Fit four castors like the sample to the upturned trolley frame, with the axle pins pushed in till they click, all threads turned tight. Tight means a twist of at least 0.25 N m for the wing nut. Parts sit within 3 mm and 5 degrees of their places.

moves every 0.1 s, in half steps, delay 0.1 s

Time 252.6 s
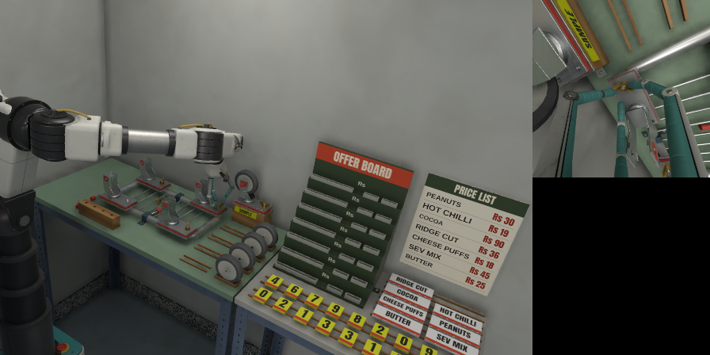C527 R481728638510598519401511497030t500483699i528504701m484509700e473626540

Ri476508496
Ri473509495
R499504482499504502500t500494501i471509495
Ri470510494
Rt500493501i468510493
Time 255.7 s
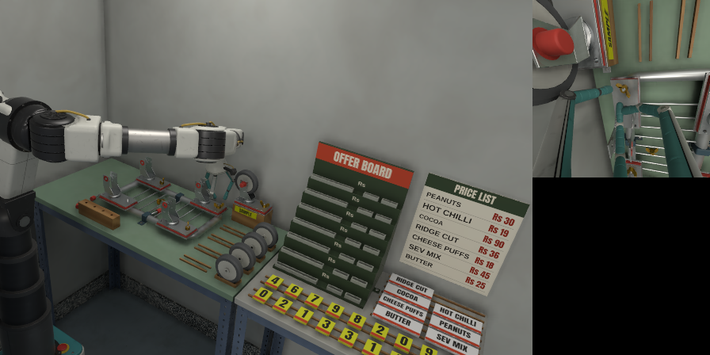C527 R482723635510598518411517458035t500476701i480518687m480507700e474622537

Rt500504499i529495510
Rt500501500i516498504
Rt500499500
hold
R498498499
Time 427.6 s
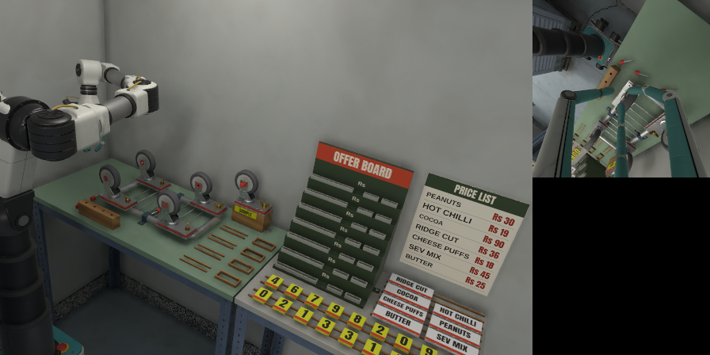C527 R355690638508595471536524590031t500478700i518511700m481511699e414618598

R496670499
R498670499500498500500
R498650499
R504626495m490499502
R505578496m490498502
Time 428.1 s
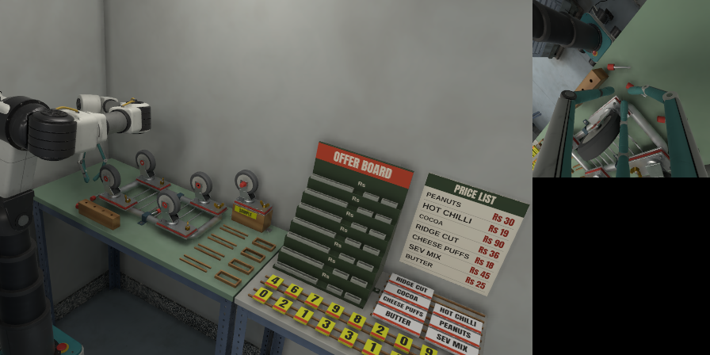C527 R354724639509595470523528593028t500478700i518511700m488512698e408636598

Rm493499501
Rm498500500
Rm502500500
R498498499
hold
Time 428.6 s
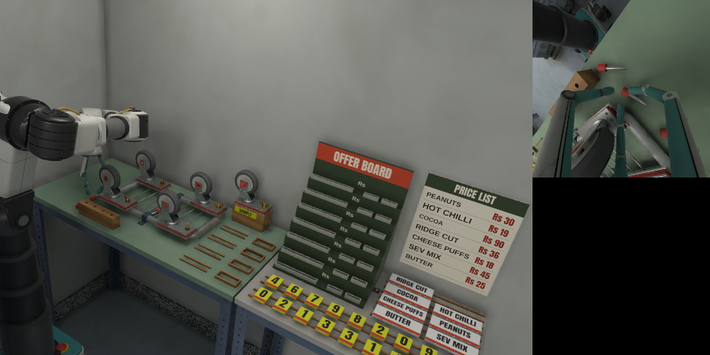C527 R355734638509595470523527593032t500478700i518511700m479511700e407642597

R500498497505494504500
R501500496511482509500
R504504495517472514500
R505508494519466515500
R505514494516472512500
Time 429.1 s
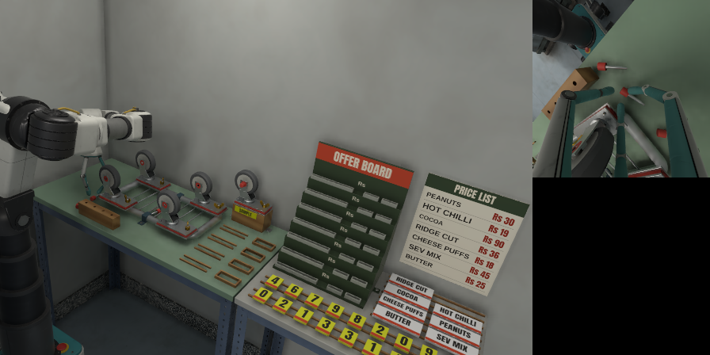C527 R355735639507597476515523596031t500478700i518511700m480510700e411641596

R501522496509482507500
R500528497
R498528499
R497522500
hold
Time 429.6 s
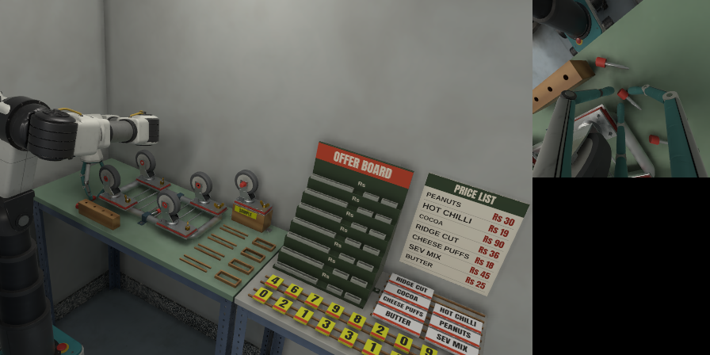C527 R356740638504599484501516599031t500478700i518511700m480510700e416643593

hold
hold
Rt500506500i495497500m506497500
hold
Rt500506500i495497500m506497500
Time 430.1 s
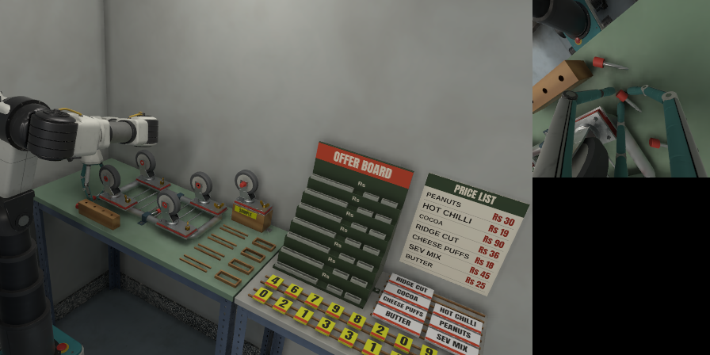C527 R356741639505599484501516599024t500482700i516509700m484509700e416644593

Rt500502499i498499499m503499499
Rt500505498i493496497m508496497
Rt500508497i488493495m513493495
Rt500510497i486492495m514492494
Rt500508497m513494495
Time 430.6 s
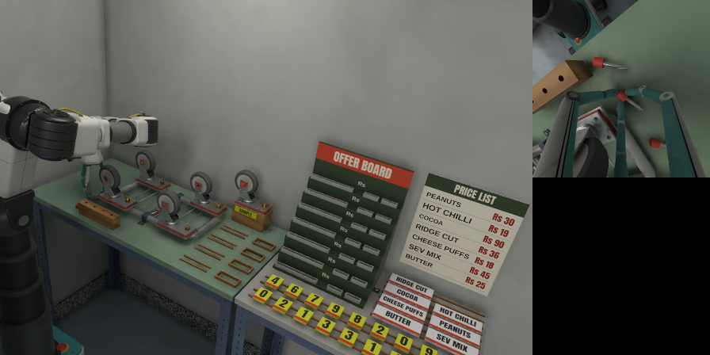C527 R356741639504599484501516599015t500487698i514507699m488506699e416644593

Ri485493495
Rt500503499i489495496m508499498
hold
hold
R498466499m509499497
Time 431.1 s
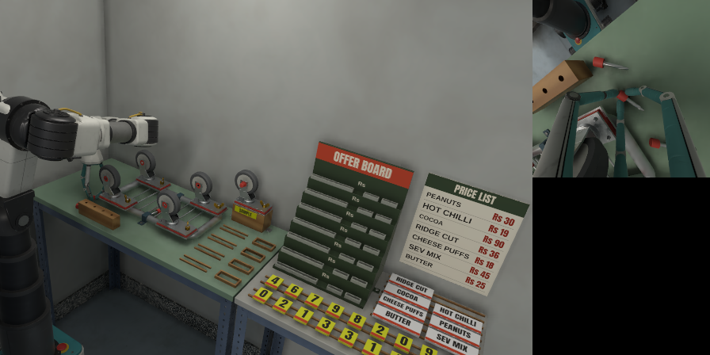C527 R356741639504599484501516599015t500487698i514507699m488505699e416644593

R498432499
R498388499
R497364498
R496346499m510500497
R497342498t500504499i486495496m510497497
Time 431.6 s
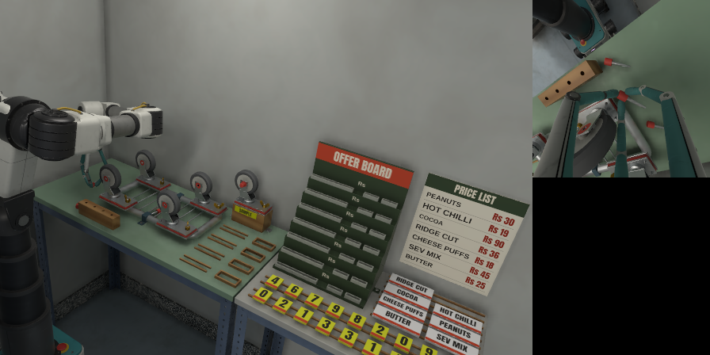C527 R356723639504599484501516599015t500488698i514507699m489507699e419636594

R501340498t500505499i485495495m511495496
R508350503501504498500
R534390524504514498500i485495495m512496496
R566446546508526499500i484495494
R592510564512534501500m513496495
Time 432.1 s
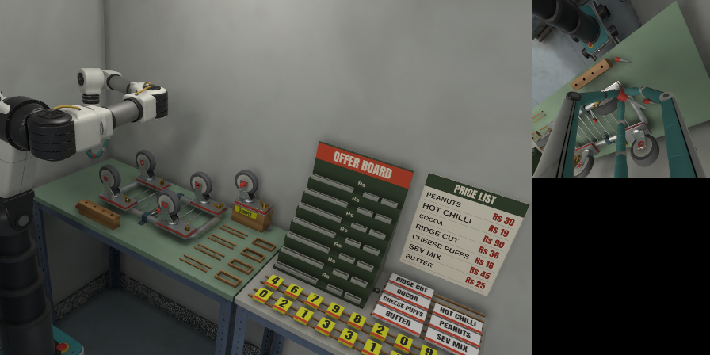C527 R359694641504599486505514599014t500488698i514507699m488507699e423619594

R603556570513536503500i484494494
R601582569513536503500t500505498m514496495
R596590565513536503500
R583578557512530501500i484495494
R567562544510524500500
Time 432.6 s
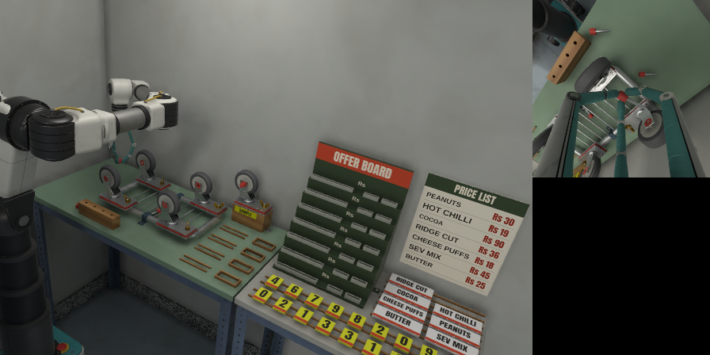C527 R380707656499600493531507595014t500489698i514507699m488507699e432624589

R540536526507514501500
hold
R503504502
hold
R496498499501500498500
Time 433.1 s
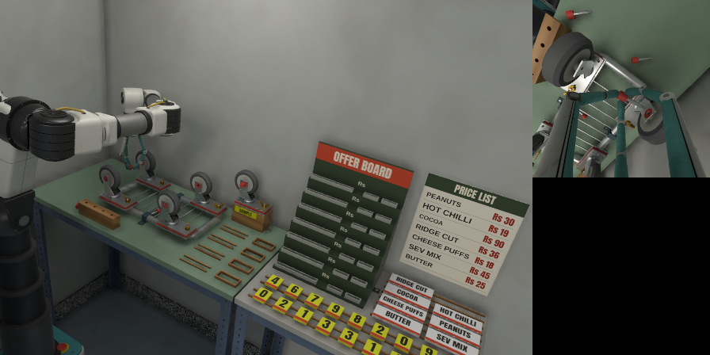C527 R387713661498600497539503592014t500489698i513507699m488507699e435628587

R496498499
hold
Rt501504499i483496494
R499498502500506500500
R502498507501516498500
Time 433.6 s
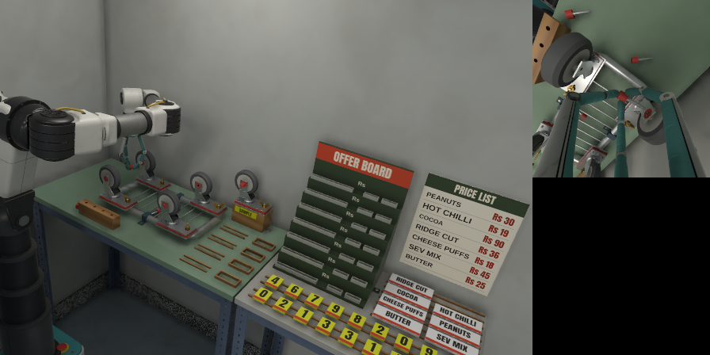C527 R387713661499600498539503592014t500489698i513508699m488507699e434628587

R504498511501520498500t501503499i484495494m515497495
R505498514501516498500
R506498515
R506498515
R506498512
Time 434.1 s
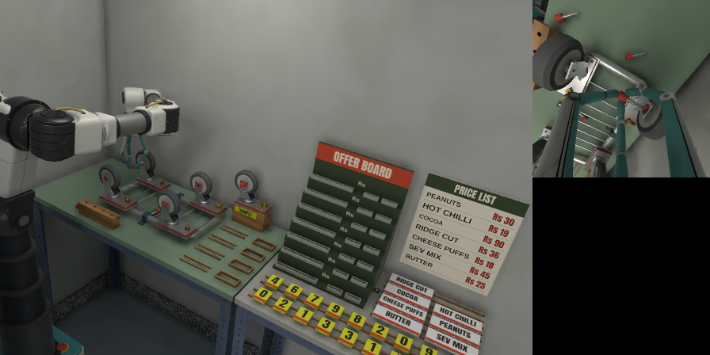C527 R388713663499600498548502588014t500489698i513508699m488507699e433628588

R501498508
hold
R497498500t501503499i483495494
Rt501503499
Rt501503499
R498498499t501503499
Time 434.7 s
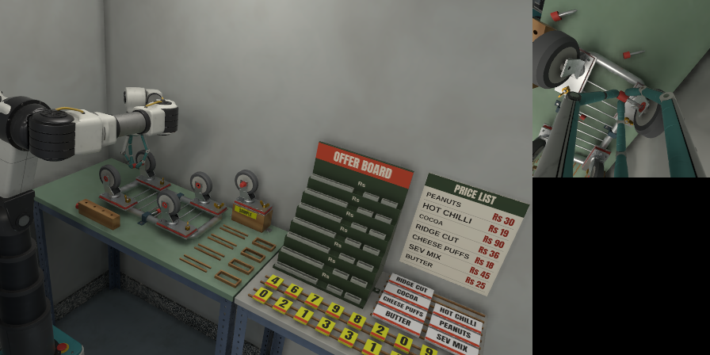C527 R389713665499600498548502588014t500488698i513508699m488507699e432628589

R502498507t501503499m515498495
R506498515
R510498523
R510498523
R508498516
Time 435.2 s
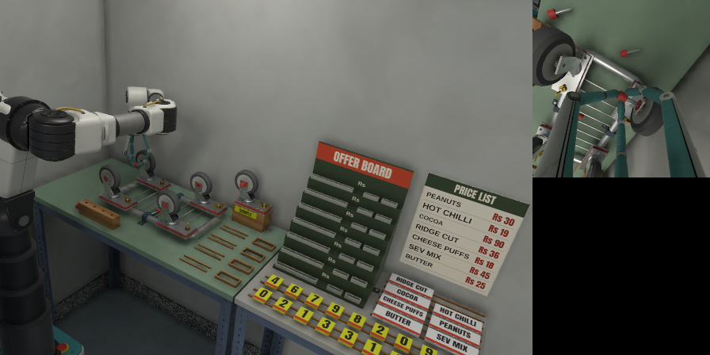C527 R391713668499600498548502588014t500488698i513507699m488507699e431628589

Ri483496494
Rt501503499
Rt501503499
Rt501503499
R499496502t501503499m514498496
Rt500502499i491498497m507499498
Rt500501500i500500501m501500500
Rt500499500i501501500m499501500
Rt500499500i501501500m499502500
Rt500498500i501502500m498502500
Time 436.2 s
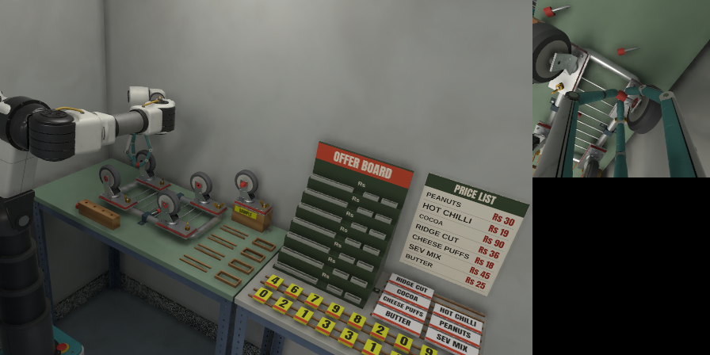C527 R392713669499600498548502588017t500486699i515506700m487506699e430628590

Rt500498500i502502500m498502500
Rt500498500
Ri501501500m499501500
R493500492503500500500t500498500m499501500
R486500479508500496500i500501500m499501500
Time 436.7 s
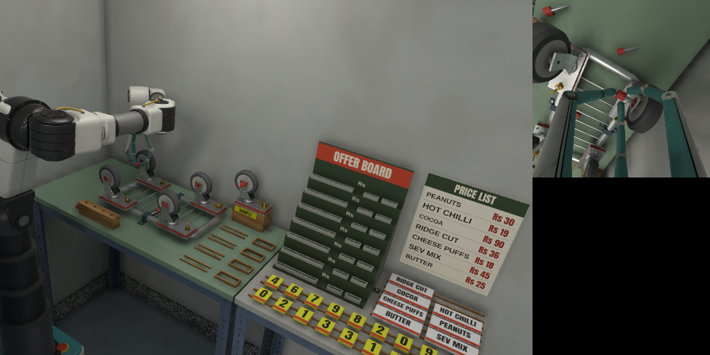C527 R392713669499600498548502588024t500482699i517509699m484509699e430628590

R480502467512500494500t500498501m499501500e535486481
R477500462515500491500e533486480
R480500467512500494500e528486484
Re515494491
hold
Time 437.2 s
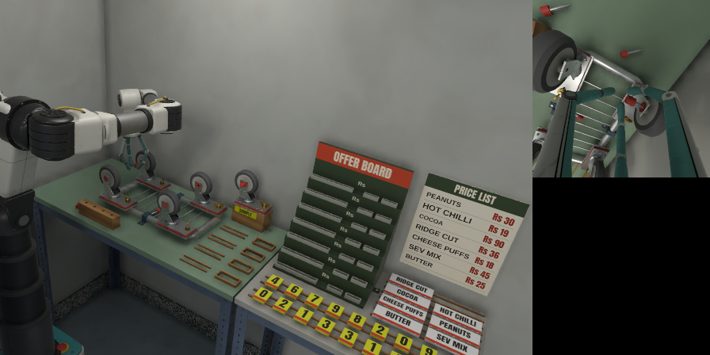C527 R388714664503600507548492588027t500480700i517510699m483510699e436626587

R497500498
hold
Rt500505500i496498500m504498500
hold
Rt500505500i496498500
Rt500505500i496498500m503498500
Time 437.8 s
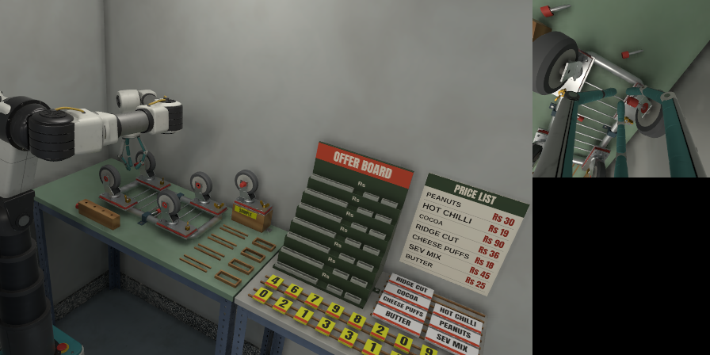C527 R388714663503600507548492587020t500484700i514508699m486508699e436625586

Rt500505500i496498500m503498500
R498498499501500498500t500505500i496498500m503498500
Rt500505500i496498500m503498500
Rt500505500i496498500m503498500
Rt500505500i496498500m504498500
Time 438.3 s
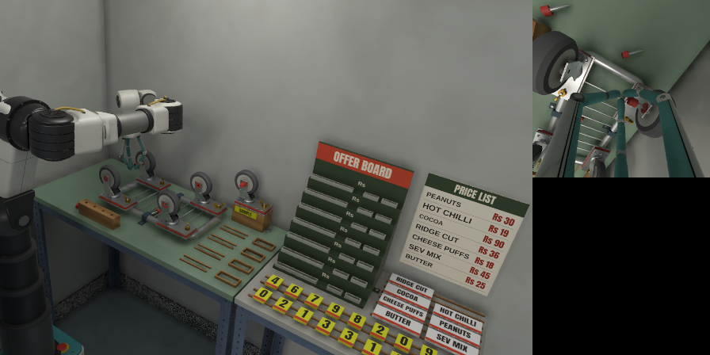C527 R388714663503600507548492587008t500491700i509505699m490506699e436625586

Ri496497500m504498500
R498496503501500498500i496497500
R499498507505500496500m504498500
R503498512509500495500t500503499i498498499m501499500
R506498515511500493500t500507497i493495496m506497497
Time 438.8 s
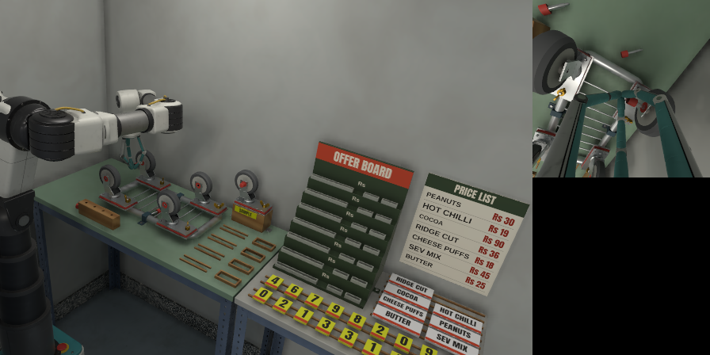C527 R389714664504600509548490587000t500495700i505504701m494504700e436625586

R509498517513500493500
R511498521515500491500i493496497m506498498
R513498525516500492500
R515498529515502491500
R518498532517502491500
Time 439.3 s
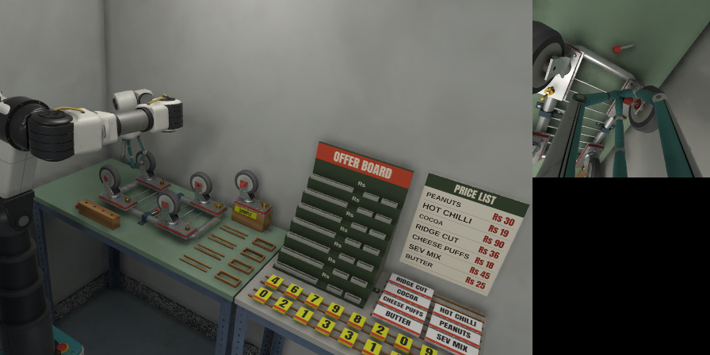C527 R390714667509598517547481586000t500493700i506499699m493499699e437624586

R517498531517500491500t500508497i493500498
R515498527515500491500
Ri493501498
Rm506504499
hold
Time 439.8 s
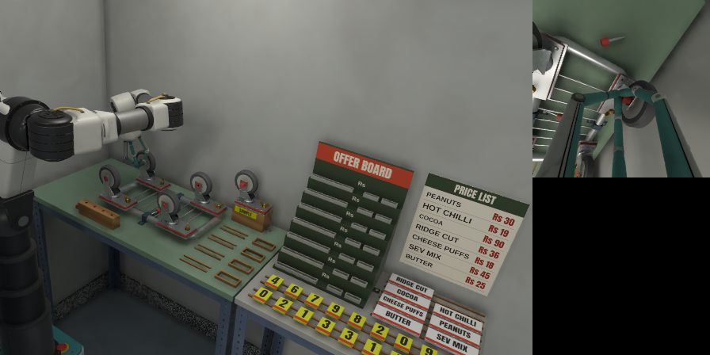C527 R393714672514595526546470584003t500491701i506497699m493496698e437623586

Rm506506499
Rt500510497i494504499
Rt500509497m505506499
Ri494505499
R507496511500500500500
R501496498495500504500m505507500
R494494488488500506500t500508497i495505499m504505500
R488490476483500509500t500505497i498506499m502506500
R484484472481500511500t500497499i503507500m498508501
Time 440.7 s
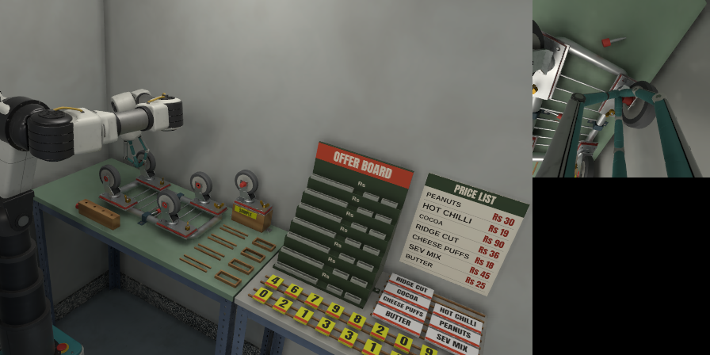C527 R392714671513596524546473585001t500492700i506500699m493499699e437623586

R486484476485500509500t500491500i507507501m495506501
hold
Rt500497500i504502500
Ri501499500
Rt500501500
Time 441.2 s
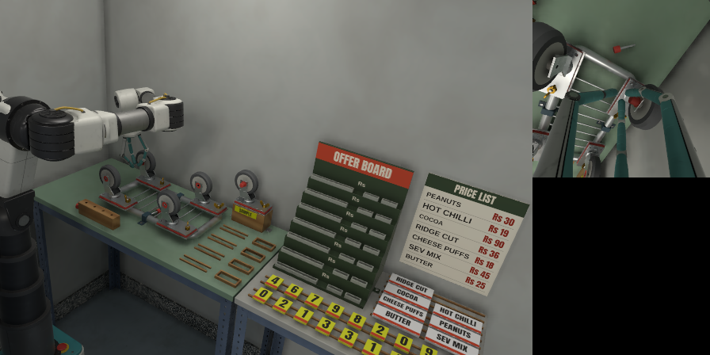C527 R390712667508599515547483587016t500485699i512509700m489507700e437623586

Ri499499500m500499500
R482500501496488499500t500493500i506503500m493503500
R453500502490466500500t500491500i507504500m492504500
R419510503482440501500t500494500
R389522505476416504500i502501500m498501500
R392550505476418504500
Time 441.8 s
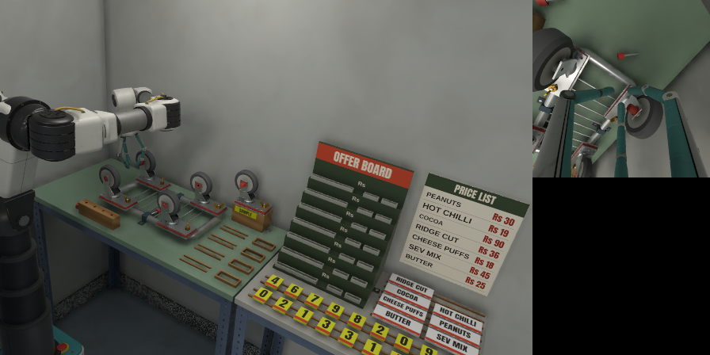C527 R384713667505599511533488594031t500478699i518511699m481511700e433624589

R418584504484438505500
R456602501490466503500
R483600499496484502500
R496574499
R500542497
